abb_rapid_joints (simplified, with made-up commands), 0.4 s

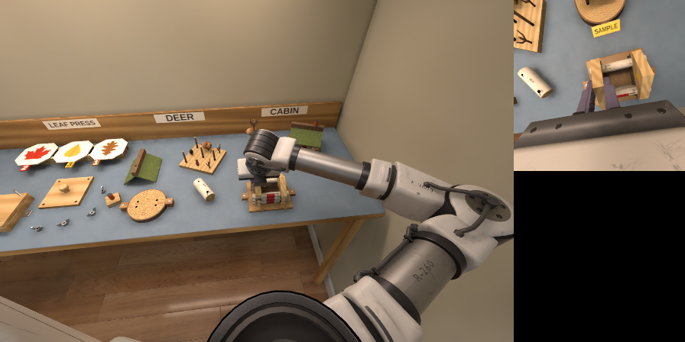R joints 47 92 -89 131 -110 78 63, 670 152 96, 38 17 -91, 39 -92 -1, 16. Torso joints 669. Base. Camera 246 23 601, 66 20 -73, 29 -96 0
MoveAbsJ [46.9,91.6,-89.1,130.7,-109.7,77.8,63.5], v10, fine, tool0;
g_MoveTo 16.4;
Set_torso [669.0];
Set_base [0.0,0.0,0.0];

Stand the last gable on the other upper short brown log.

MoveAbsJ [46.8,90.7,-91.4,130.9,-112.4,77.1,64.3], v40, fine, tool0;
g_MoveTo 9.4;
